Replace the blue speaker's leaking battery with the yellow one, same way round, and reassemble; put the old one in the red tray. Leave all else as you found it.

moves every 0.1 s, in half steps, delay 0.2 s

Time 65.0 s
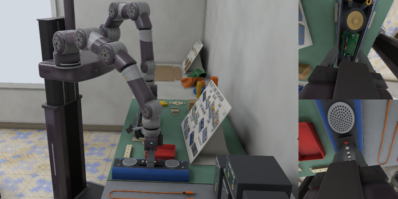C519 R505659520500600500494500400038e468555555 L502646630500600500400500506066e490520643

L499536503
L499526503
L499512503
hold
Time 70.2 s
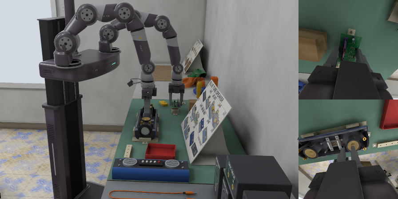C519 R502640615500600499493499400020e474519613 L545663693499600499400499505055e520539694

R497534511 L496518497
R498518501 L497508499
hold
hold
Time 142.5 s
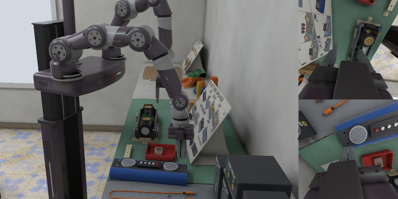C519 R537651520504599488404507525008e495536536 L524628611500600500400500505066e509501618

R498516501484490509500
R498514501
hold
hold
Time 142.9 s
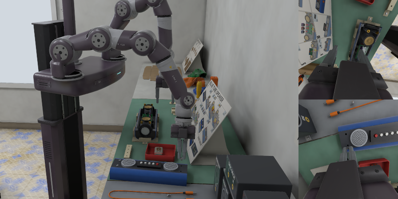C519 R537653520496596473401500513008e497541543 L524628612500600500400500505066e510501618

hold
hold
R498510497
R499518494
R498520497
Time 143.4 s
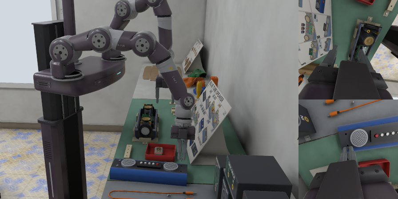C519 R537653520496596473401500513008e498542543 L524628611500600500400500505066e510501618

R499512498
hold
hold
R498498501
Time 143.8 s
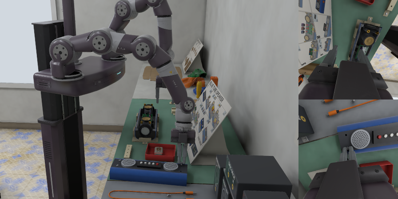C519 R537657519496596473401500513008e498546543 L524628611500600500400500505066e510501618

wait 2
R498500501
R498502501
R498502501
R498502501
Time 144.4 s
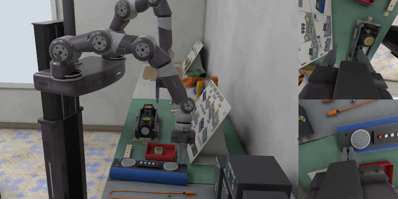C519 R537657519496596473401500513008e498546543 L524628611500600500400500505066e510501618

R498504501
R497504502
hold
R497500499
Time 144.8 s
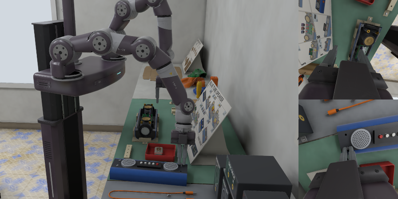C519 R537658519496596473401500513008e498547543 L524628611500600500400500505066e510501618

hold
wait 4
R496498500
hold
hold
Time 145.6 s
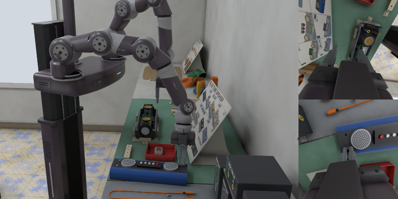C519 R537659519496596473401500513008e498548543 L524628611500600500400500505066e510501618

hold
R498498501500500500506
hold
hold
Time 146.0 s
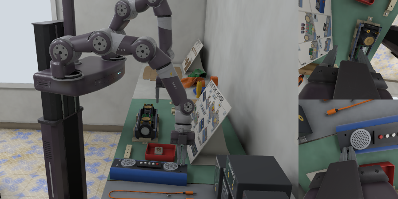C519 R537659519496596473401500513009e498548543 L524628611500600500400500505066e510501618

hold
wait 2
R496476497
R494458494504504495500
R491462480517518486500
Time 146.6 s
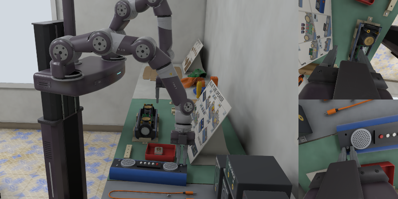C519 R537659519496596473401500513014e498548543 L524628611500600500400500505066e510501618

R485480465532532475512
R482490455538538470500
R482494451538538470500
R481494449536536471500
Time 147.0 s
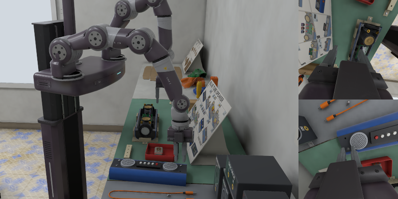C519 R534653515505599487404508528026e495539536 L524628612500600500400500505066e510501618

R481494449536538471500
R480494452537540468500e433522432 Le503500498
R479494450541540466500
R477492446543542462500
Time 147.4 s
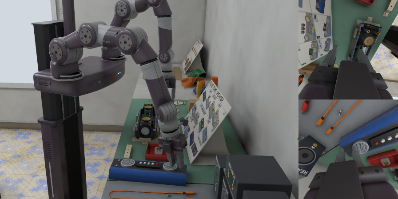C519 R531652505525596509418516556026e487536519 L524627611500600500400500505066e510501618

R480492443545544461500
R480492443543544462500
R479494445541542463500
R478500453537538468500
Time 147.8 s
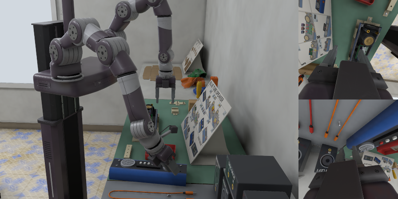C519 R526651494554581525443513581026e472543506 L524627611500600500400500505066e510501618

R483512466528528476500
R491526480516516484500
R495542491
R497548499
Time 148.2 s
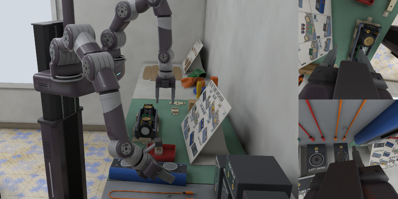C519 R523652484574562526465501594026e462554497 L524627611500600500400500505066e510501618

R498546501500502500500
R499534503
R498518501
hold
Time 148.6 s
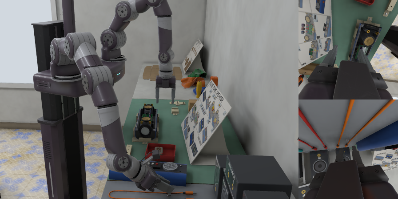C519 R522662483575560526467500594026e460565496 L524627611500600500400500505066e510501618

hold
R499496503
hold
hold
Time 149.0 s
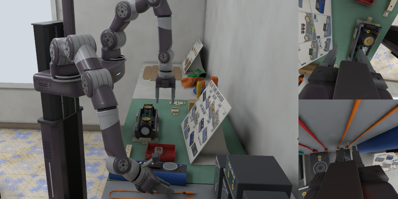C519 R522663483575560526467500595026e460568496 L524627611500600500400500505066e510501618

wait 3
R499498503
hold
hold
R504506507500498500496
R506512510
R504514507
R500512504500500500496
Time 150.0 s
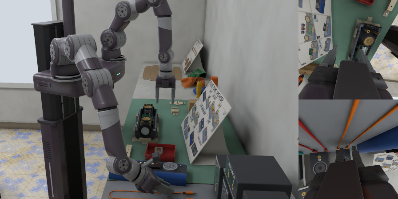C519 R523664484575560526467500594026e460569496 L524627611500600500400500505066e510501618

R499508503
R499508503499500498496
hold
hold
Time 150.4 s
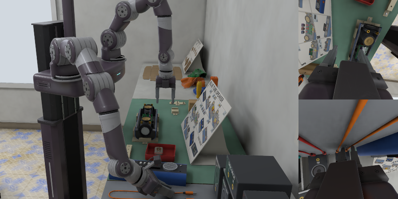C519 R524667485575560527466500594018e461572497 L524627611500600500400500505066e510501618

hold
hold
hold
hold
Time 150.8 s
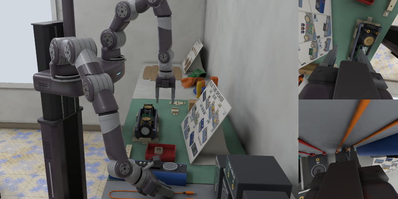C519 R523667485576559527466500594015e460572497 L524628611500600500400500505066e510501618

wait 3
R497498499
R495494498
R488496495
R484496493
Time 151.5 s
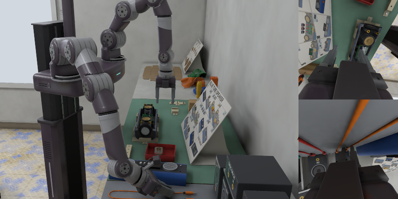C519 R523667485576559527466500594014e460572497 L524628611500600500400500505066e510501618

R488498495
R496498500
hold
hold
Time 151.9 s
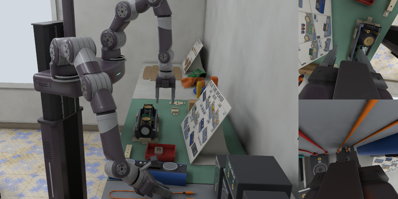C519 R521666483576560527466500594014e459571496 L524627611500600500400500505066e510501618

hold
hold
R498500501
R499504503
R499506503
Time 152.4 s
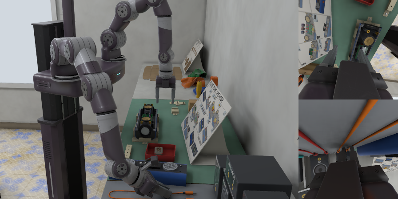C519 R521666484575560527466500594014e459571496 L524627611500600500400500505066e510501618

R502504503
R505502504
R499498503
R498500501
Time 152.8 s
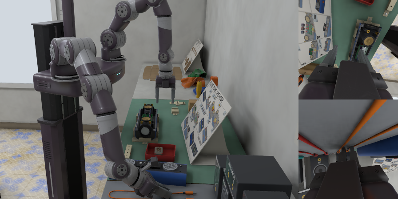C519 R521667484576560527466500594014e459573496 L524627611500600500400500505066e510501618

hold
hold
hold
hold
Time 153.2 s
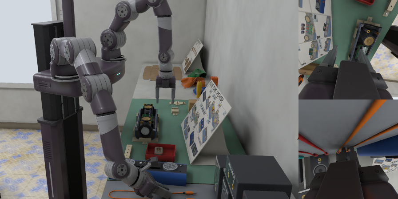C519 R521667484575560527466500594014e459572496 L524627611500600500400500505066e510501618

R501500502
R504500503
R505500504
R499498503
R498500501
R498500501
hold
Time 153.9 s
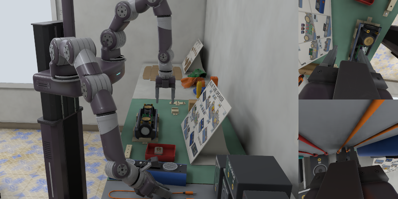C519 R521667484575560527466500594014e459572496 L524627611500600500400500505066e510501618

hold
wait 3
R498498501499500503500
R501498502
R504498503
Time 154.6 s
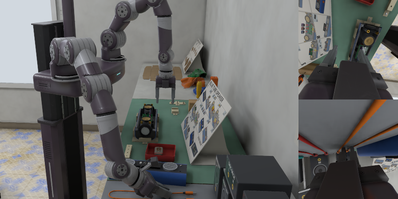C519 R521667484576560527466500594014e459573496 L524627611500600500400500505066e510501618

R507498505
R508498507
R506498506
hold
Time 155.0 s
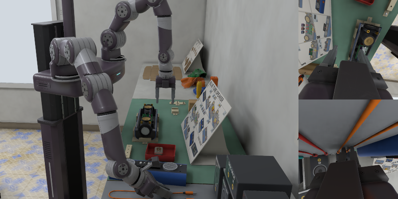C519 R522667484575561527466500594014e460572496 L524627611500600500400500505066e510501618

hold
hold
R501498502
hold
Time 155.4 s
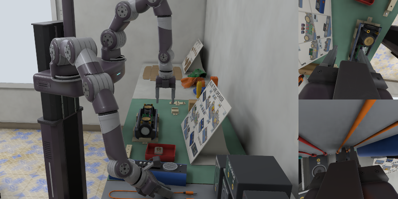C519 R523667484575561527466500594014e460572497 L524627611500600500400500505066e510501618

R502498503
hold
hold
hold
R499498503500502500496
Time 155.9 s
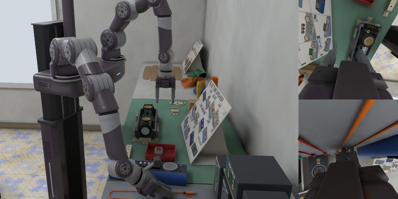C519 R523667484575561527466500594014e461572497 L524627611500600500400500505066e510501618

hold
R499498503500500500497
hold
hold
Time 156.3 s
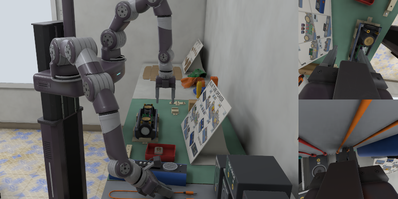C519 R523667484575561526467500594009e461572497 L524627611500600500400500505066e510501618

hold
R498498501500500500497
hold
hold
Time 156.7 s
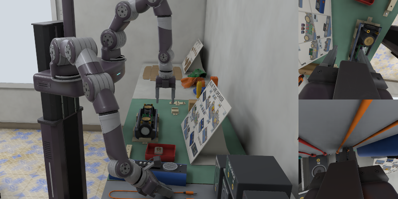C519 R523667485575561526467500594008e461572497 L524627611500600500400500505066e510501618

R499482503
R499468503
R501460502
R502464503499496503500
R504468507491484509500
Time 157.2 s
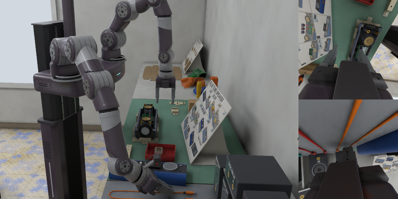C519 R523664484575561526467500594008e461569497 L524627611500600500400500505066e510501618

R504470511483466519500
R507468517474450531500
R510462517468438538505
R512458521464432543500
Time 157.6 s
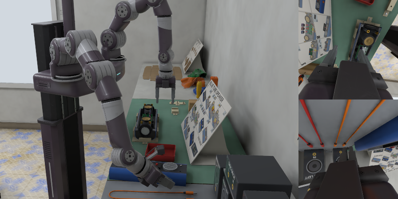C519 R524658486568567531456503590009e464560497 L524627611500600500400500505066e510501618

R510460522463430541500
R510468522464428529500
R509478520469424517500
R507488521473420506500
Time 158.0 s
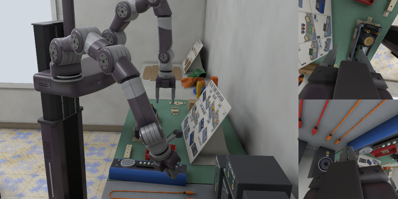C519 R526651489530589534420504560008e475548502 L524628611500600500400500505066e510501618

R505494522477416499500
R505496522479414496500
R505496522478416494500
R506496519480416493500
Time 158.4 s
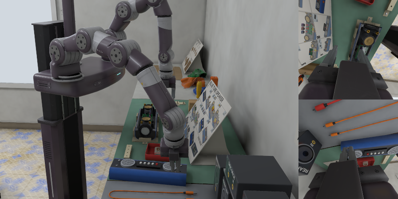C519 R528648493507597525400506507008e482545510 L524627611500600500400500505066e510501618

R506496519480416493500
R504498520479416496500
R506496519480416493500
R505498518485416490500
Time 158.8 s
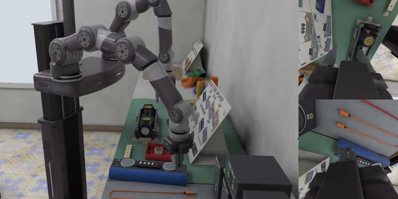C519 R529648497500599513415507448008e486543516 L524628611500600500400500505066e510501618

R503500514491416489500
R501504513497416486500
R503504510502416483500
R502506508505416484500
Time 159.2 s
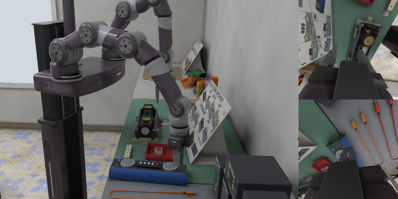C519 R531648500502600502454503411008e487540522 L524628611500600500400500505066e510501618

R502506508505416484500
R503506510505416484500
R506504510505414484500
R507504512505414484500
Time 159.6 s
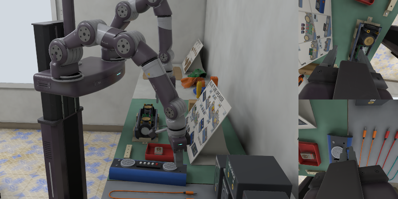C519 R532649503511599509521506402008e485540520 L524628611500600500400500505066e510501618

R507506512505418484500
R505506509506430485500
R503506505505444488500
R500510504502466492500
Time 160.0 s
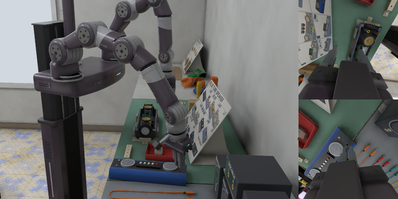C519 R533651505513597520573504432008e485544518 L524627611500600500400500505066e510501618

R498514505501486497500
R499510503
hold
R498498501499500498500
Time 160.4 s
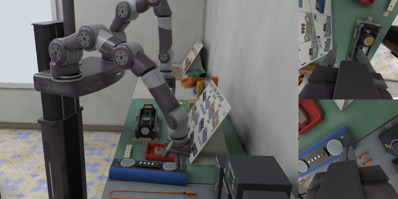C519 R534653506512596526589501455008e485549517 L524627611500600500400500505066e510501618

hold
hold
hold
R497504502498500501500
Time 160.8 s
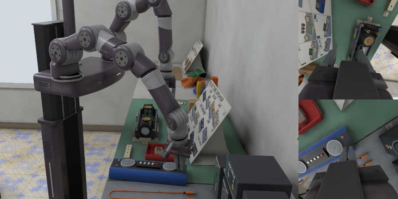C519 R534654506513596525589500455008e485550517 L524628611500600500400500505066e510501618

R493510504497500502500
R493512504497500502500
R495510503
R497510502498500501500
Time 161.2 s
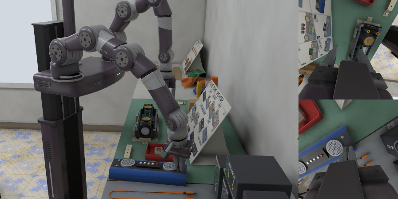C519 R533655506512596524589500455008e485550517 L524628611500600500400500505066e510501618

R497508502
R498504501
hold
hold
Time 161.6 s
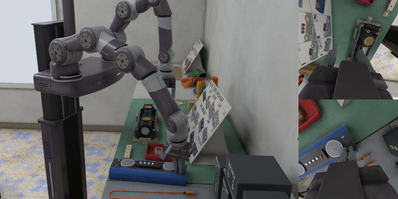C519 R533658506511597523589501455008e485552518 L524628611500600500400500505066e510501618

hold
R500498500
hold
R499500498
hold
R498498501
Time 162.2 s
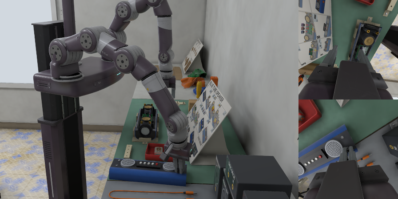C519 R533658506511597523589500455008e485552518 L524628611500600500400500505066e510501618

hold
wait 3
R499500503
R499502503
R498504501
